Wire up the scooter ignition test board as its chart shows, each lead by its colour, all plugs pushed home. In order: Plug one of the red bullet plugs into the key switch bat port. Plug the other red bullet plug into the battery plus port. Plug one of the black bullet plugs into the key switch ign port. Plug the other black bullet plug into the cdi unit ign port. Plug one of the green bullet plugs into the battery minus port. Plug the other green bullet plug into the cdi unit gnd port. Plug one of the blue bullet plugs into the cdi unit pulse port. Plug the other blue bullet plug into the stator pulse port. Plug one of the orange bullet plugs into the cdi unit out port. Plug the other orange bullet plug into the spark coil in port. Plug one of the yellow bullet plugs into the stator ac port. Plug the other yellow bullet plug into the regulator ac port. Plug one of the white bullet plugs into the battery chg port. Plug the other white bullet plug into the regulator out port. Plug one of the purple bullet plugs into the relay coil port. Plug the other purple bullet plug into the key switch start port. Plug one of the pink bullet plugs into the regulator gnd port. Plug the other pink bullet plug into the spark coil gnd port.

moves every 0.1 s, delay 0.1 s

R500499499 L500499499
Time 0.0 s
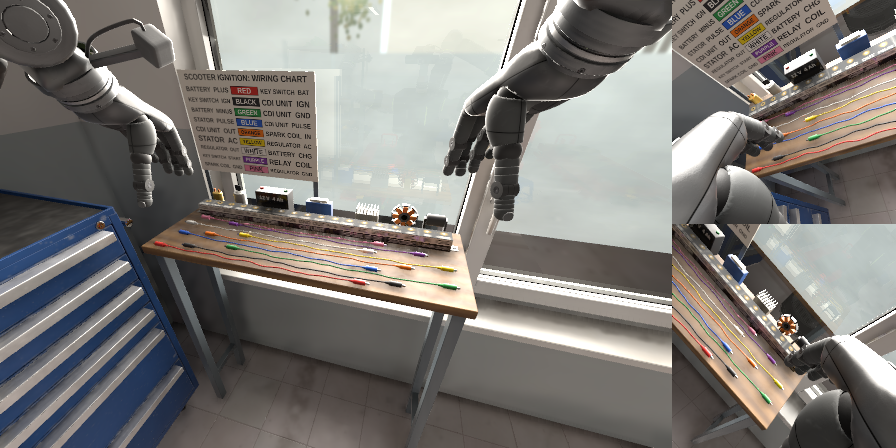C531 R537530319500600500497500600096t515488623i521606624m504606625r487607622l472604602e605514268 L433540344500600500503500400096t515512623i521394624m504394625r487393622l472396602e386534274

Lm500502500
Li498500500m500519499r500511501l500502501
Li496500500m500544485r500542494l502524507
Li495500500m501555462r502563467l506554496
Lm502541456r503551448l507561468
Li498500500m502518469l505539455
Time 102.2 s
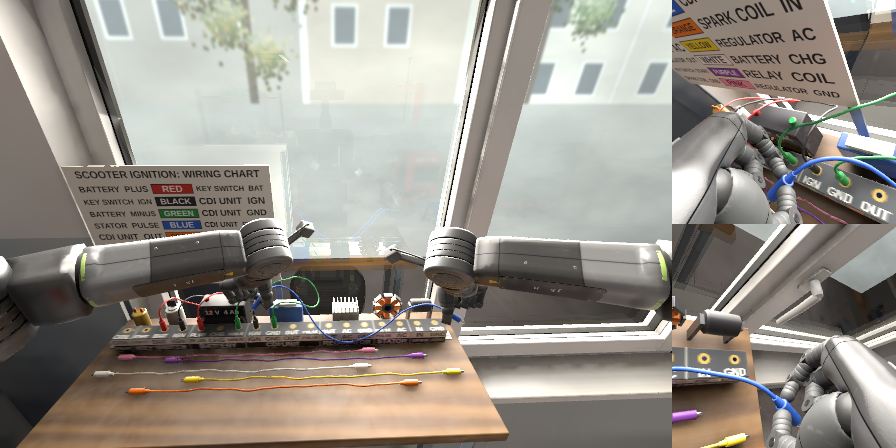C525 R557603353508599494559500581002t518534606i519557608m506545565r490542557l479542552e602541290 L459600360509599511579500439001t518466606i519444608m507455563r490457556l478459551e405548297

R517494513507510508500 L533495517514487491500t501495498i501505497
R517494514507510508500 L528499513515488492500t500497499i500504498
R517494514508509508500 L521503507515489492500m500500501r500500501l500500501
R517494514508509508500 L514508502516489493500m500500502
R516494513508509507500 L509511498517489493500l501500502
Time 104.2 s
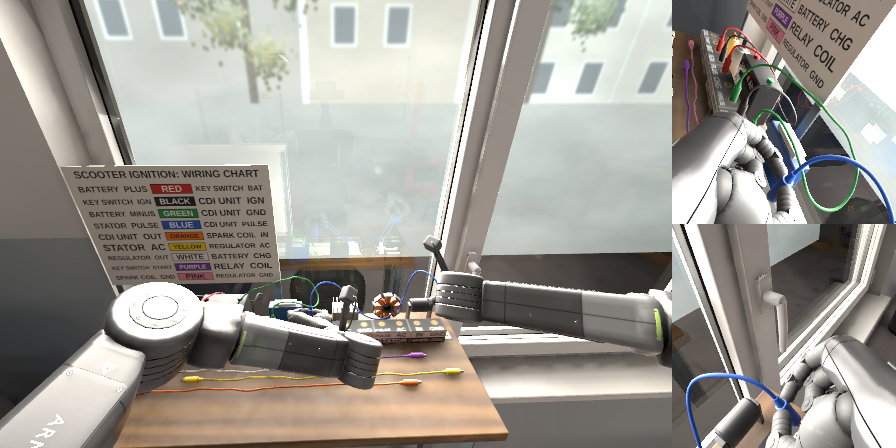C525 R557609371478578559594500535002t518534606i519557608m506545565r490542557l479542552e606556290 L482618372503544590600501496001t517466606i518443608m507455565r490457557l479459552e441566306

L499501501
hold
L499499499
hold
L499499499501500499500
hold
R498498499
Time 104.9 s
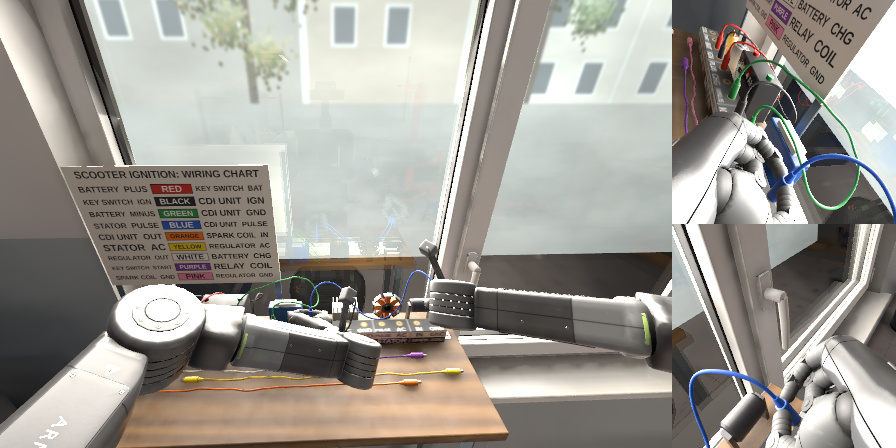C525 R556609371478577560594500534002t518534606i519557608m506545565r490542557l479542552e605556290 L482619372503544590600501496001t517466606i518443608m507455565r490457557l479459552e442566306

Rt501503499i500497499l500499500
hold
R498499499
hold
hold
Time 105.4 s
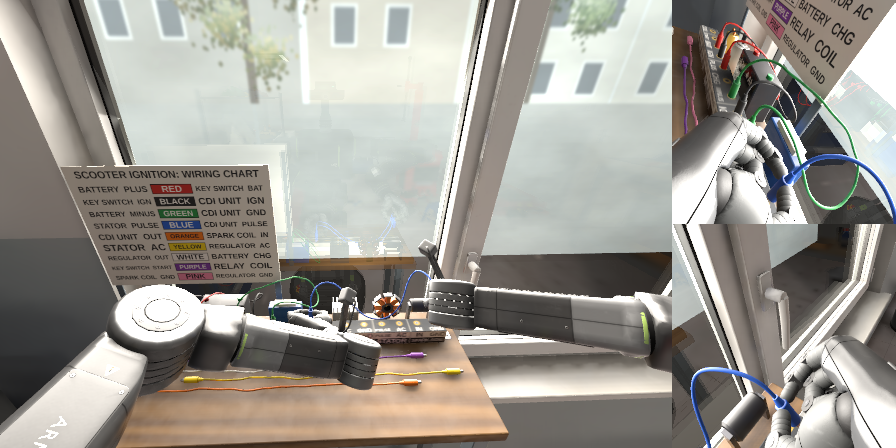C525 R555609371478577560594500534002t518534606i518557608m506545565r490542557l478541552e605556290 L482619372503544590600501496001t517466606i518443608m507455565r490457557l479459552e442566306

L499500499
L498502499
L498503499
L498503499
L498504499
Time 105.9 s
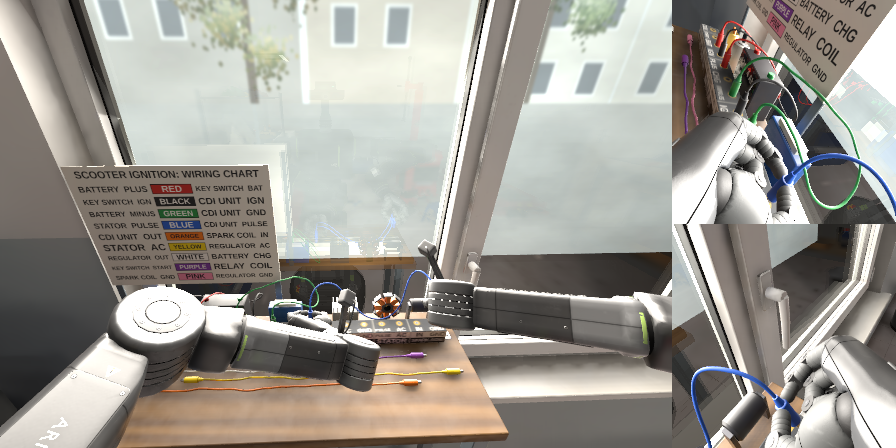C525 R555609371478577560594500534002t518534606i518557608m506545565r490542557l478541552e605556291 L482620372503544590600501496001t517466606i518443608m507455565r490457557l479459552e442567306

L499505498499500501500
L499504498
L499503498500500500500
L499503499i501504497r500501501
Li501505497r499500500
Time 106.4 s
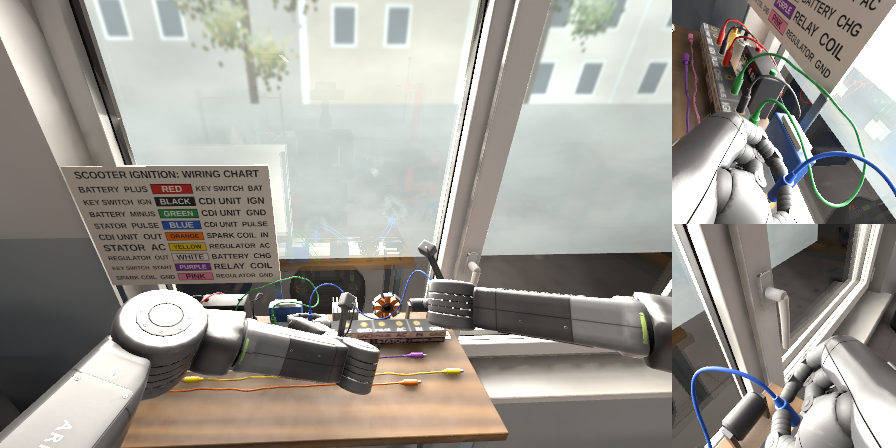C525 R555609371478577560594500534002t518534606i518557608m506545565r490542557l478541552e605556291 L481622372503544590600501496001t518466606i519444608m507455565r490457557l479459552e442568306

Lt500495498i501506496m500500499r500500499l500500499
hold
Lt500494497i501507496
L500501498t501489494i503511493
L500501497t502483491i504516489
L500501496i504517488
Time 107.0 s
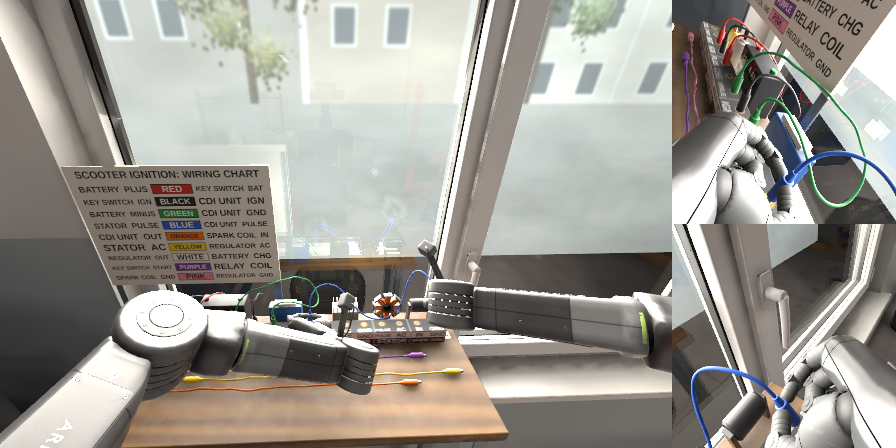C525 R555609371478577560594500534002t518534606i518557608m506545565r490542557l478541552e605556291 L481622372503544590600501496001t518466606i519444607m507455564r490458557l478459552e442568306

L500502496t501482490m500500499
L501503496
L501504497
L502505497
L502506497
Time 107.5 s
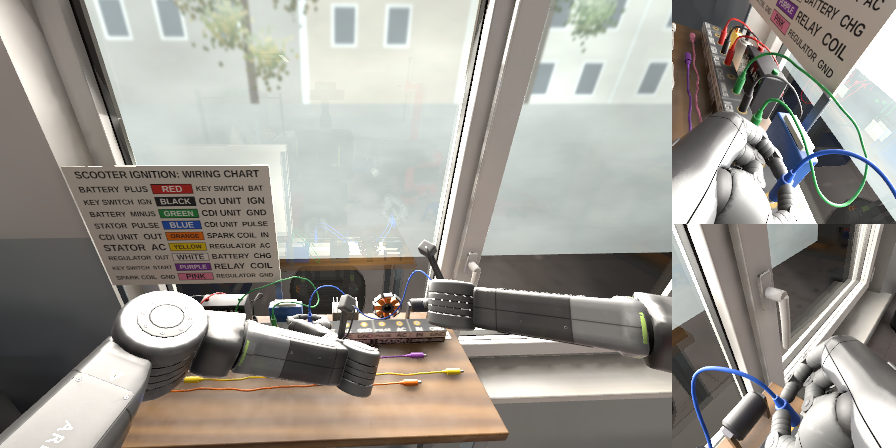C525 R555609371478577560594500534002t518534606i518557608m506545565r490542557l478541552e605556291 L481622372502543590600501497001t519465606i519443607m507455563r490458557l478459552e442569306

L502507497
L502508497
L502509497
L502509497
L502509497
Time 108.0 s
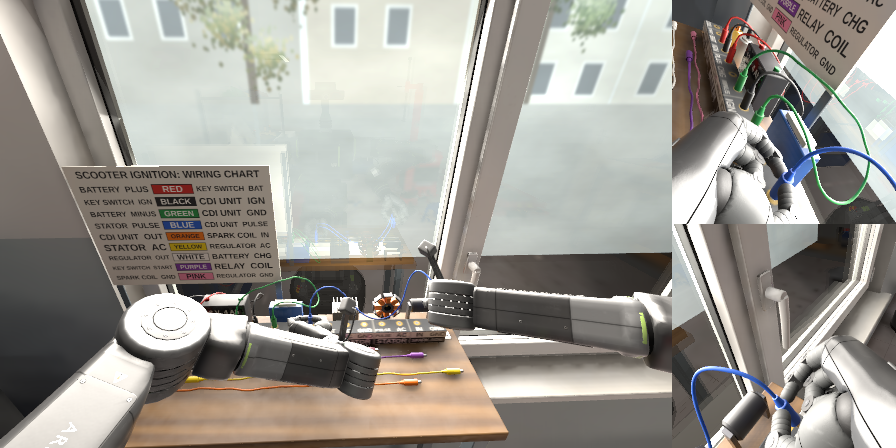C525 R555609371478577560594500534002t518534606i518557608m506545565r490542557l478541552e605556291 L482624372502543590600501497000t520464606i519443608m507455563r490458557l478459552e443570307

L502509497
hold
L502506497
hold
Lt499484491i504519487r499499499l500499499
hold
Lt499488494i503515491
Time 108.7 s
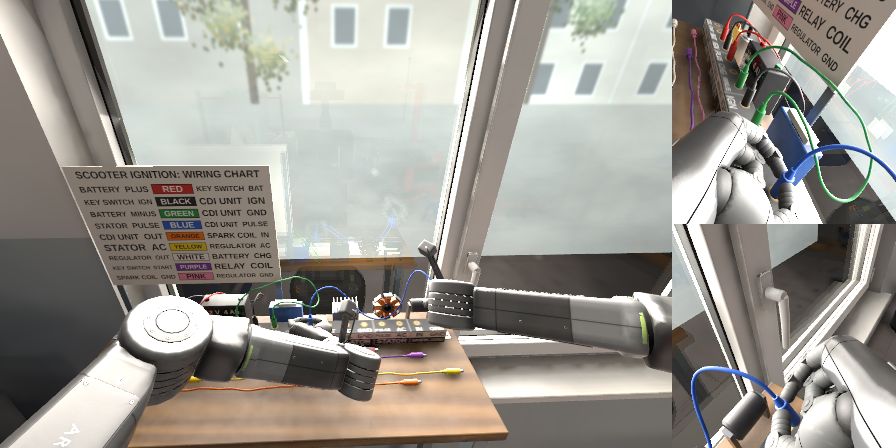C525 R555609371478577560594500534002t518534606i518557608m506545565r490542557l478541552e605556291 L482625372502543590600501497000t520464606i519443608m507455563r490457556l478458551e443570306

L502505497t499496498i501505497r501500500l500501500
L502504497t500501500i500499500r501501501l500501501
L501502498t500502500i500499500
L499498498500500500500t500503500i500499500
L498494495t500503500i500498499
L497493490501499500500
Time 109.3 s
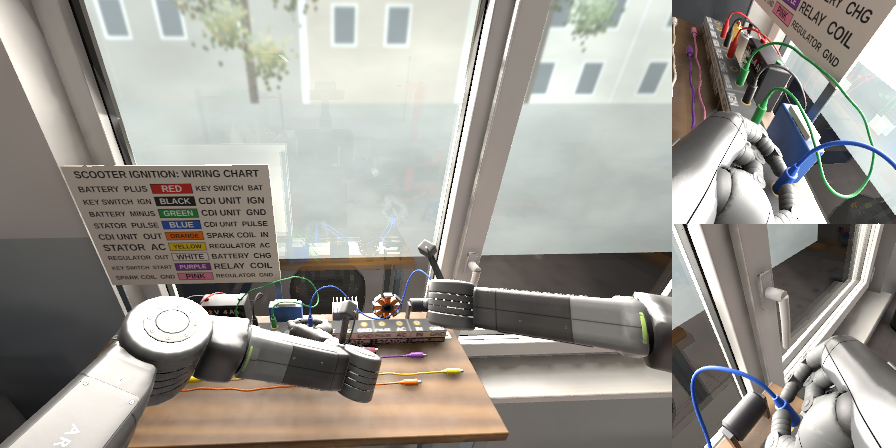C525 R555609371478577560594500534002t518534606i518557608m506545565r490542557l478541552e605556290 L482625371503544590600501497004t520467605i519441609m507455563r491458557l478459552e443570306

R499498499 L496492484501500500500t500500501i499497499m500500501r500500501l501500501
R498498499500501500500 L493491479499501500500t499500500i499498500m500501505r499500503l501501504
R494498498502502501500 L485490479495503500500t498500500m500502507r500501504
R487499495505503501500 L475490481492505501500t498501500m500502508r500501502l500500503
R476500492509505502500 L463490484488508501500m500500506r500502504l500500503
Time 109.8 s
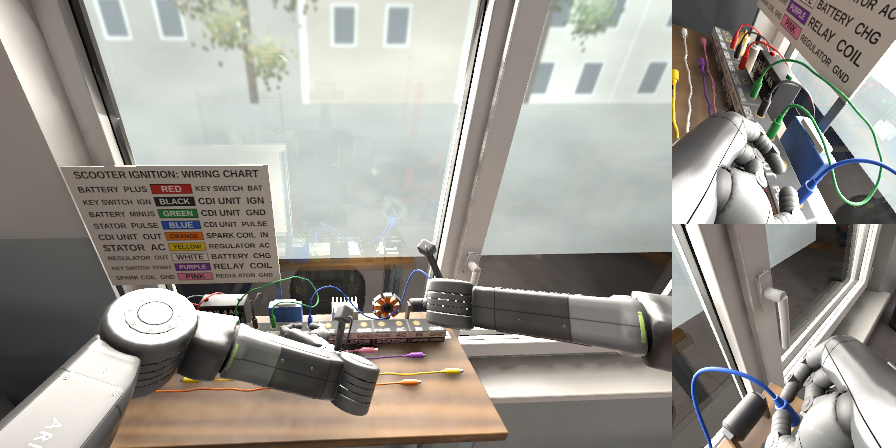C525 R554609370478576562594500533002t518534606i518557608m506545565r490542557l478541552e603557292 L478622363505547588600501494005t519468606i518438608m507457569r490458560l478460555e433565306

R467500489513507502500e475507519 L456490485485510502500m500499504l500500502e446467490
R459501490516509502500e463507525 L452490486484511502500r500502503e443465484
R457504492517510502500e452503528 L453490487483511503500r500500502l500500501
R457508497517510502500e443502528 L452490487483511504500r500500502
R461511502516509502500e443502523 L453490487484511504500
